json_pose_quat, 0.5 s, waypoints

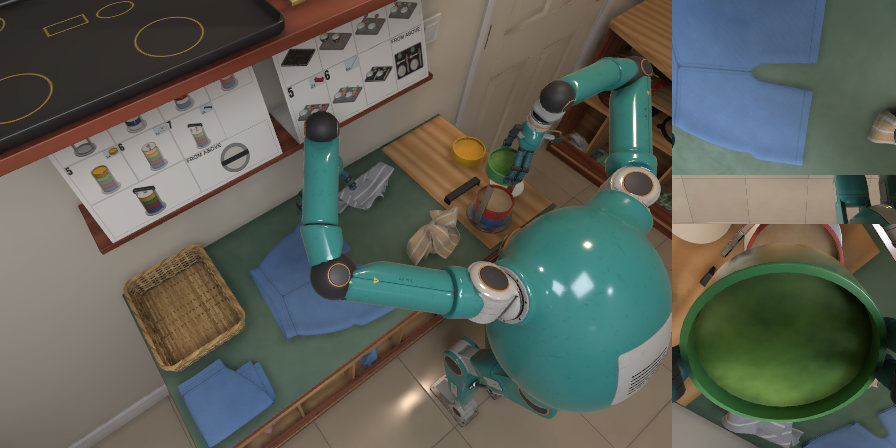R 341 -126 242, 12 13 -98, -79 61 -2, 102, tips 0 -61 146, 12 59 147, -12 58 147. L 484 368 288, -1 0 -100, 0 -100 0, 126, tips 0 75 145, 12 -74 147, -12 -74 147. Base. Camera -90 689 1148, 48 -29 -83, -55 -84 -3
{"right": {"position": [0.341, -0.126, 0.242], "rotation": [0.082, -0.441, 0.893, 0.030], "gripper": 0.102, "thumb": [0.000, -0.061, 0.146], "index": [0.012, 0.059, 0.147], "middle": [-0.012, 0.058, 0.147]}, "left": {"position": [0.484, 0.368, 0.288], "rotation": [0.002, 1.000, 0.000, -0.004], "gripper": 0.126, "thumb": [0.000, 0.075, 0.145], "index": [0.012, -0.074, 0.147], "middle": [-0.012, -0.074, 0.147]}, "base": [0.000, 0.000, 0.000]}

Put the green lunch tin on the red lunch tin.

{"right": {"position": [0.328, -0.128, 0.242], "rotation": [0.079, -0.441, 0.894, 0.032], "gripper": 0.087, "thumb": [0.000, -0.034, 0.146], "index": [0.012, 0.036, 0.148], "middle": [-0.012, 0.038, 0.148]}, "left": {"position": [0.485, 0.368, 0.288], "rotation": [0.000, 1.000, 0.000, 0.000]}}
